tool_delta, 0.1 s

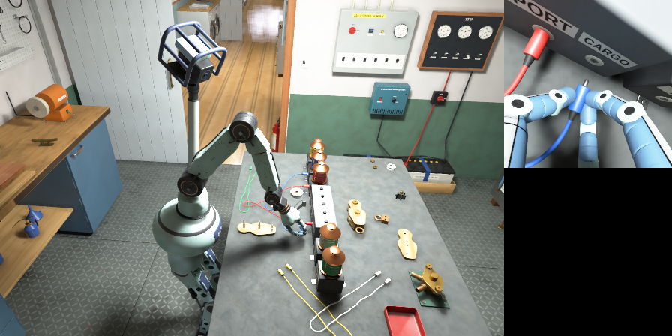R 249 1148 1137, 57 81 -13, -13 -6 -99, 7, tips 0 -23 145, 7 1 148, -4 2 146. Base. Camera 1196, 1 57 82, 100 -1 0

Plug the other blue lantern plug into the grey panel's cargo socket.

R504500503500500500508t500512495i478490485m518489486 B500500500
